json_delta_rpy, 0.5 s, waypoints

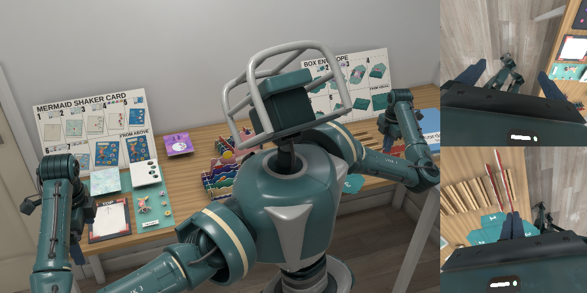R 29 -650 113, 0 0 -100, -86 51 0, 2. L 310 379 300, 1 0 -100, 75 -66 1, 110. Base. Camera -359 585 1005, 57 -56 -60, -72 -69 -4

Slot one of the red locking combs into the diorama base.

{"right": {"position": {"x": 2.5, "y": 1.6, "z": 13.0}, "rotation": {"roll": 0.1, "pitch": -0.1, "yaw": 0.0}, "grip": 0.00}, "left": {"position": {"x": 0.0, "y": 0.0, "z": 0.2}}, "base": {"forward": -0.1, "left": 0.1, "turn_left": 0.0}}
